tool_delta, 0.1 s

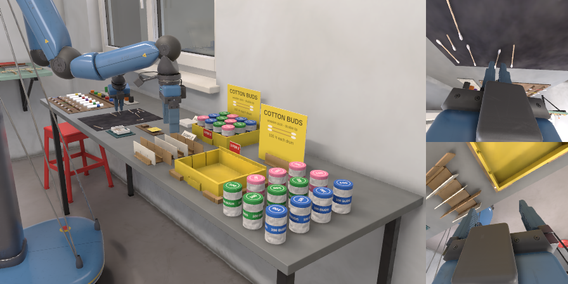R -129 349 1194, 0 100 0, 28 0 -96, 94. L -457 480 1932, -17 91 39, -92 0 -40, 13. Base. Camera 511, 0 32 95, 100 1 0

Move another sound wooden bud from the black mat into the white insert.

R500500500 L500499509500499501500 B500500500
